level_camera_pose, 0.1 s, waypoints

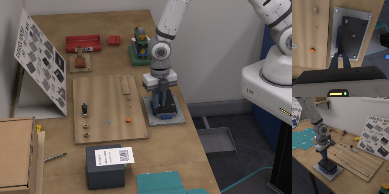R 52 961 1446, 1 100 0, 93 -1 37, 14. Base. Camera 1020, 0 54 84, 100 0 0
R513740611501600500593499537014 B500500500

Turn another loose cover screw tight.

R513740611501600500549499587014
